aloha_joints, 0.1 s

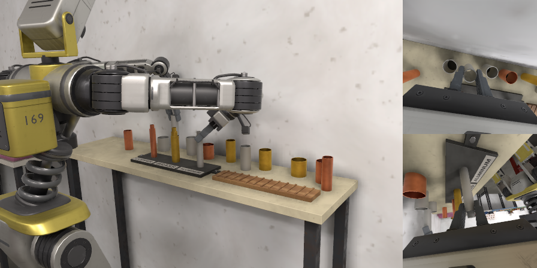R joints 84 47 -91 80 -45 81 -91, 446 -149 111, -33 67 -67, -89 -45 -1, 21. L joints 94 19 -91 76 -100 82 -124, 573 71 139, 29 0 -96, -2 -100 0, 27. Torso joints 415. Base. Camera -481 -879 393, 77 60 -22, 61 -79 -4
[1.643, 0.334, -1.583, 1.318, -1.751, 1.434, -2.166, 0.24, 1.458, 0.826, -1.588, 1.402, -0.783, 1.411, -1.585, 0.19, 0.415, 0.000, 0.000, 0.000]

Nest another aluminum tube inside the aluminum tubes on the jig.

[1.648, 0.330, -1.581, 1.319, -1.748, 1.440, -2.162, 0.16, 1.456, 0.827, -1.588, 1.402, -0.784, 1.409, -1.586, 0.34, 0.415, 0.000, 0.000, 0.000]
